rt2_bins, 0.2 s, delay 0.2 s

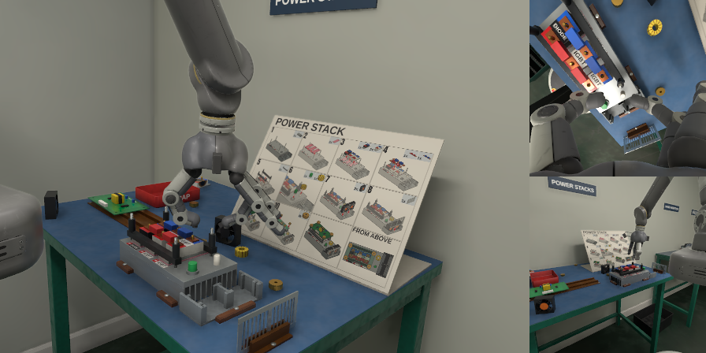R 449 -115 117, 6 8 -99, 65 -76 -3, 39, tips 0 -32 158, 30 125 157, 0 30 160, -30 122 159. Base. Camera -133 -564 391, 84 49 -24, 52 -85 6

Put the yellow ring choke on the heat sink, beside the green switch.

0 165 134 107 123 133 84 190 128 128 128 128 128 128 128 128 128 128 128 128 128 128 128
